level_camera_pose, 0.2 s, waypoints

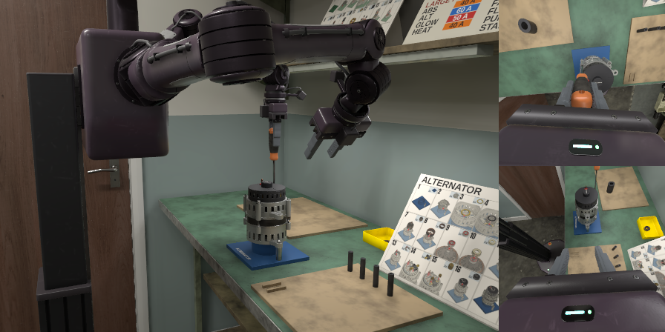R 158 128 920, -28 71 65, 92 0 40, 50. L 79 150 1310, 0 100 0, 22 0 -97, 32. Base. Camera 494, 0 17 99, 100 0 0
R540532480472571565592500540050 L520537578500600500522500403032 B500500500

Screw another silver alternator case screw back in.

L520538577500600500472500404023
